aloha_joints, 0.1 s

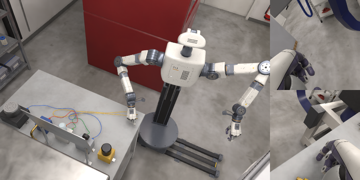R joints -25 50 -14 121 31 -41 24, 349 -252 10, -5 17 -98, 97 25 -1, 39, tips 15 9 117, 15 84 116, 7 43 74, -10 40 66, -22 39 60. L joints -4 120 -32 128 36 -24 96, 417 434 232, 3 -9 -100, -96 -27 0, 14, tips 18 -27 107, 17 -68 108, 7 -44 75, -10 -40 66, -22 -39 60. Torso joints 851. Base. Camera 1370 -162 1681, -62 -8 -78, -24 97 9
[-0.067, 2.094, -0.558, 2.234, 0.636, -0.427, 1.678, 0.15, 0.018, -0.027, 0.107, 0.017, -0.068, 0.108, 0.007, -0.044, 0.075, -0.010, -0.040, 0.066, -0.022, -0.039, 0.060, -0.435, 0.871, -0.252, 2.104, 0.533, -0.712, 0.423, 0.41, 0.015, 0.009, 0.117, 0.015, 0.084, 0.116, 0.007, 0.043, 0.074, -0.010, 0.040, 0.066, -0.022, 0.039, 0.060, 0.851, 0.000, 0.000, 0.000]

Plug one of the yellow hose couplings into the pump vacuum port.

[-0.067, 2.094, -0.558, 2.234, 0.635, -0.427, 1.678, 0.14, 0.018, -0.027, 0.107, 0.017, -0.068, 0.108, 0.007, -0.044, 0.075, -0.010, -0.040, 0.065, -0.021, -0.039, 0.059, -0.430, 0.862, -0.263, 2.084, 0.528, -0.698, 0.414, 0.34, 0.015, 0.014, 0.109, 0.015, 0.080, 0.109, 0.007, 0.043, 0.074, -0.010, 0.040, 0.066, -0.021, 0.039, 0.060, 0.851, 0.000, 0.000, 0.000]
